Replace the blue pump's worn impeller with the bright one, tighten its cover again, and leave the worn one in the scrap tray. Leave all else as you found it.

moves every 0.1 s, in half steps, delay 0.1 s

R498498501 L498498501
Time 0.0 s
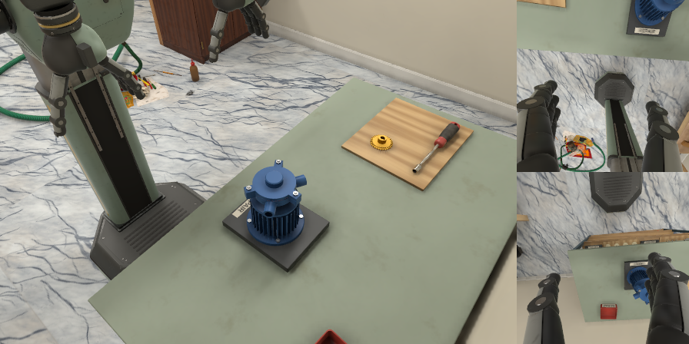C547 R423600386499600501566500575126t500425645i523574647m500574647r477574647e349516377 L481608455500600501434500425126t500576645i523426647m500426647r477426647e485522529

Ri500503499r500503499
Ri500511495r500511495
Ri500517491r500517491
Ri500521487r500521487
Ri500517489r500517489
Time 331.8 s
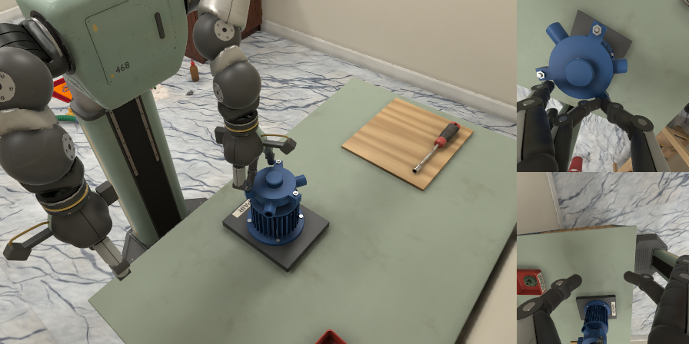C547 R433631328500600500425500566059t500461637i523602630m500537639r477603629e361547337 L487644378500600500449500414000t500504643i523423645m500492645r477422645e496533447

L499508503499614498500e501506494
L499508503499614498500e497502495
L499508503502614499500e501506494
L499508503502612499500e505510492
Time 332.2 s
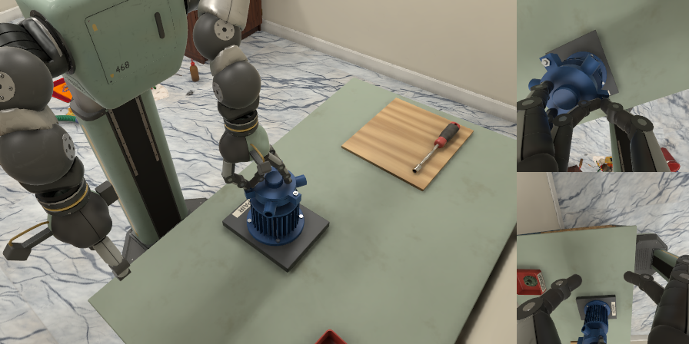C547 R433631328500600500425500566059t500461637i523602630m500537639r477603629e361547337 L486644378500600500402500481000t500504643i523422645m500492645r477422645e495533447

L499508503502614499500e498504494
L499508503500608500500
L499508503500568500500
L499508503500526500500
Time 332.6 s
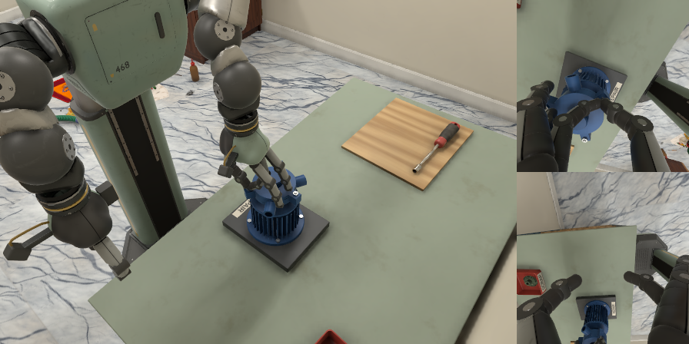C547 R433631328500600500425500566059t500461637i523602630m500537639r477603629e361547337 L486644378500600500412500548000t500504643i523422645m500492645r477422645e494532447

hold
hold
L498494504
L495482503500494500500
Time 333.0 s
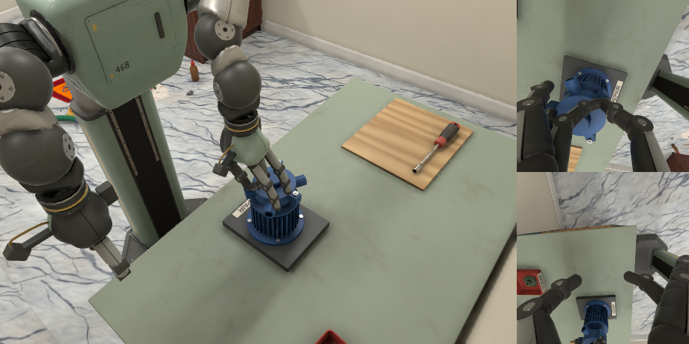C547 R433631328500600500425500566059t500461637i523602630m500537639r477603629e361547337 L486644378500600500413500549000t500504644i523422645m500492645r477422645e493531447

L497482502500454500500
L498490504500412500500m500517492
L499498503498392501500
L501500502498390501500
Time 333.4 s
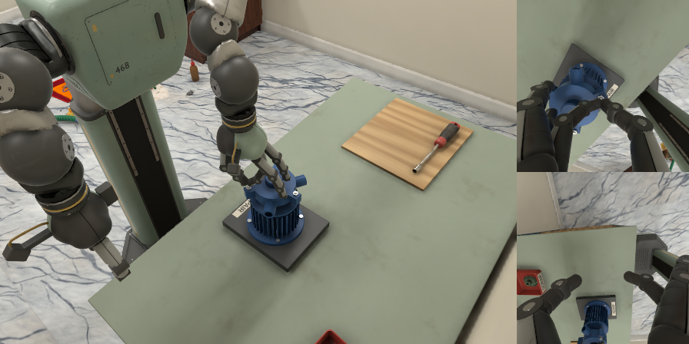C547 R433631328500600500425500566059t500461637i523602630m500537639r477603629e361547337 L486642378500600500400500498000t500505644i523422645m500492645r477422645e497533448

L500500500498390501500
L500500500500390500500
L501500502500390500500t500492496i500503501m500513494r500504502e519526493
L501500502498390501500t500499499i500506502m500503499r500506503
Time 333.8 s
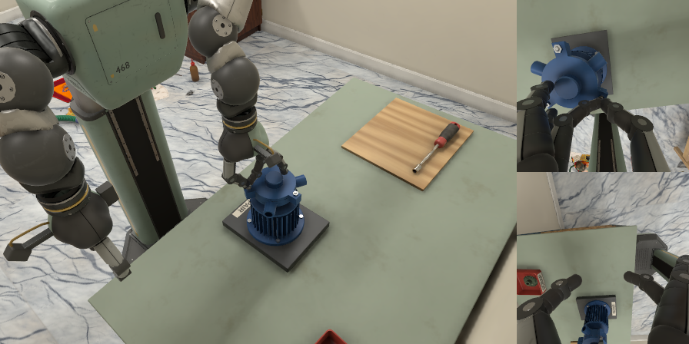C547 R433631328500600500425500566059t500461637i523602630m500537639r477603629e361547337 L486642378500600500442500418000t500505644i523424645m500492645r477424646e503539447

L499500503498390501500t500500499i500497499m500502500r500498499
L502500503498388501500i500491496m500501499r500491496
L502502503499388503500t500499499i500488495m500502499r500488494
L502500503499390503500i500490495r500490495e515526493
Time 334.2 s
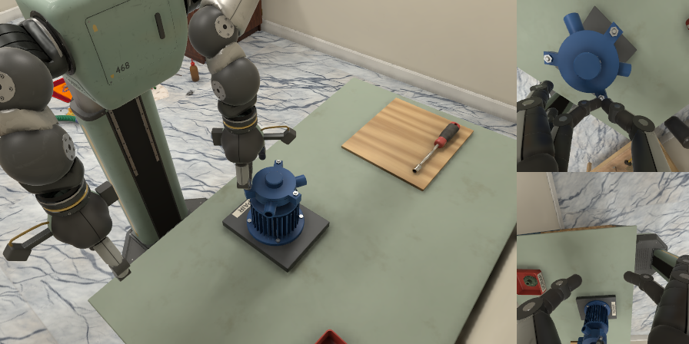C547 R433631328500600500425500566059t500461637i523602630m500537639r477603629e361547337 L487642378500600500512500401000t500506644i523418643m500491646r477418643e509546447

L500500504500390500500i500493496r500493496
L500500504500388500500r500495497e509520492
L500500504498390501500i500497498e502508496
L500498504498390501500e501504497
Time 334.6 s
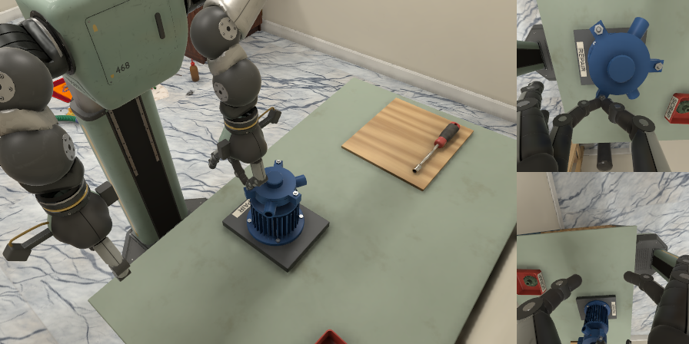C547 R433631328500600500425500566059t500461637i523602630m500537639r477603629e361547337 L487642378500600500587500450000t500506644i523410639m500491646r477410639e511549446

L500498507498390501500e499502498
L502500506498388501500e501504497
L500500504499390503500t500498499m500503499e498502497
L499498506499390503500e501504497
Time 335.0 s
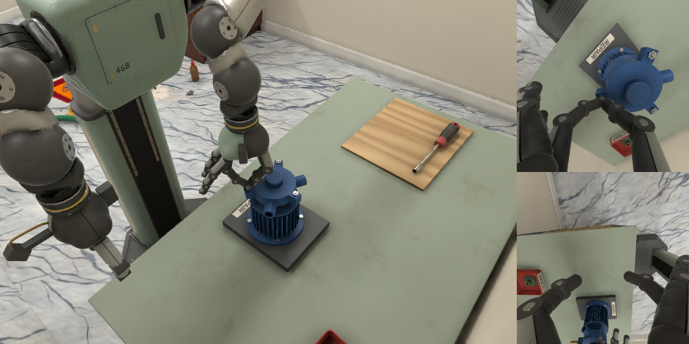C547 R433631328500600500425500566059t500461637i523602630m500537639r477603629e361548337 L487642378500600500598500521000t500506644i523410639m500491646r477410639e511549447

L499498506500390500500t500498500e499502498
L499500506498388501500e501504497
L496500505498388501500e499500498
L496498505498390501500t500497499e501504497
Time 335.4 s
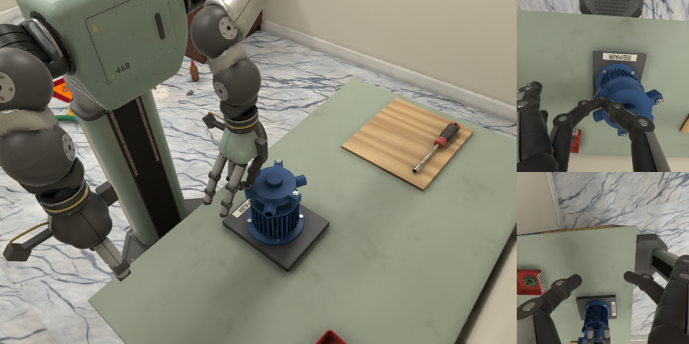C547 R433631328500600500425500566059t500461637i523602630m500537639r477603629e361547337 L487642379500600500541500591000t500506644i523410639m500491646r477410639e511549447

L498498504498390501500e498502497
L498500504499388503500
L497500502499388503500
L497502502498398501500
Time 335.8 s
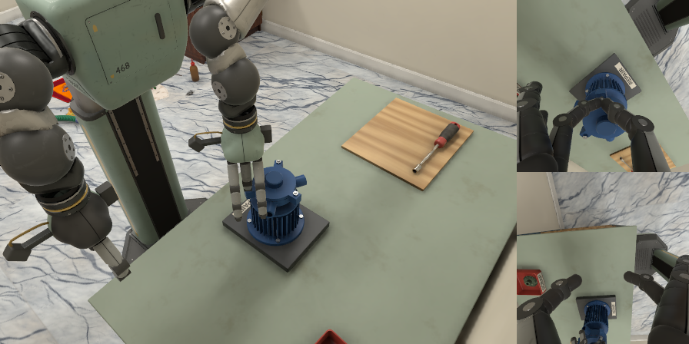C547 R433631328500600500425500566059t500461637i523602630m500537639r477603629e361548337 L486642379500600500470500595000t500506644i523410639m500491646r477410639e513552446

L499512503500436500500
L499520503500486500500
L500516504500542500500
L500514507502588499500t500496498i500499499m500505499r500498499
